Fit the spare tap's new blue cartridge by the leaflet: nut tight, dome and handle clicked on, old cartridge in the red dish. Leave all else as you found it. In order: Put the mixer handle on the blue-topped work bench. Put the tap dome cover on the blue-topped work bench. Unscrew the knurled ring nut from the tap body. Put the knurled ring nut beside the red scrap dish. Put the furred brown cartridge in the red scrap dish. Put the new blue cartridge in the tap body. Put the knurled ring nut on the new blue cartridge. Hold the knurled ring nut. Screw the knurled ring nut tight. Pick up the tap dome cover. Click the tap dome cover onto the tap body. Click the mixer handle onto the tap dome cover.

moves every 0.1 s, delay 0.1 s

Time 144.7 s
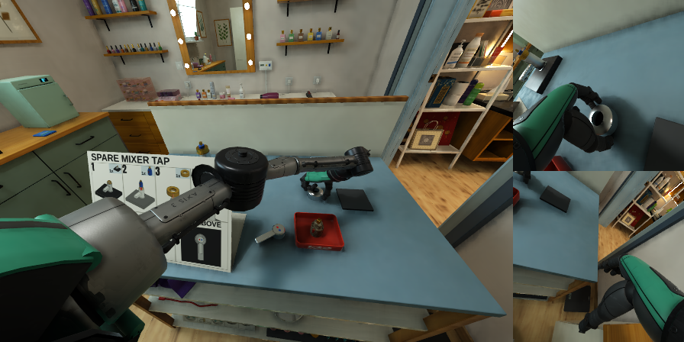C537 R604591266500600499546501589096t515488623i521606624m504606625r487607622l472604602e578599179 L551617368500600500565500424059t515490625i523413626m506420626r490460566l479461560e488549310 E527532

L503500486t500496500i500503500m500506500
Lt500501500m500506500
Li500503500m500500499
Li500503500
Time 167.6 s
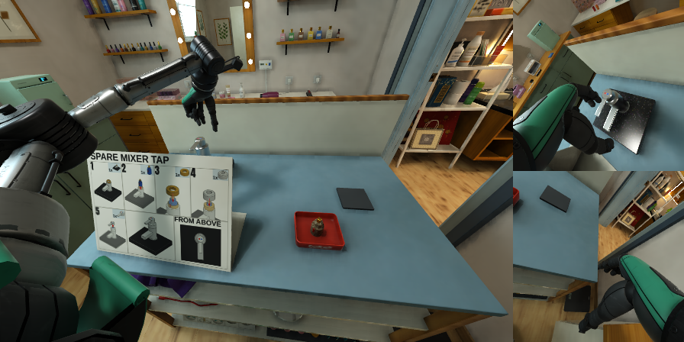C538 R604590266500600499546501589096t515488623i521606624m504606625r487607622l472604602e579599179 L457556393499600500570500429070t515496624i524411625m506411625r490459566l479461560e411527312 E527532

hold
hold
hold
hold
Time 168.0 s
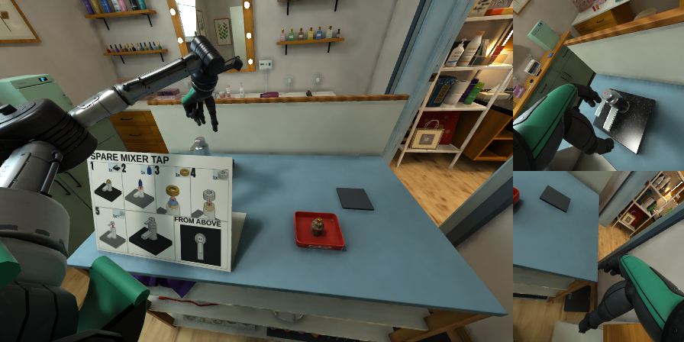C538 R604590266500600499546501589096t515488623i521606624m504606625r487607622l472604602e579599180 L457556393499600500570500429070t515496624i524411625m506411625r490459566l479461560e411527312 E527532

done
